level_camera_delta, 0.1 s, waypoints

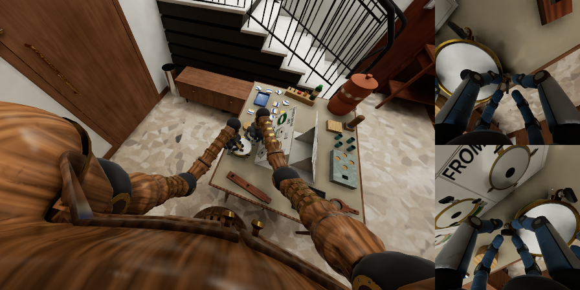R 272 940 594, 1 100 0, -97 1 23, 36, tips 0 -28 179, 27 0 178, 0 28 178, -27 0 179. L 93 938 519, 1 100 1, -23 1 -97, 35, tips 0 28 179, 27 0 179, 0 -27 179, -28 0 178. Base. Camera 1018, 0 86 50, 100 0 0

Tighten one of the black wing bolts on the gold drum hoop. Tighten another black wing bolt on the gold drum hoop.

R501500500500501500496t500504500i498500501m500498501r504500500 L500500500500501500495t500497501i496500500m500504500r502500501 B500500500
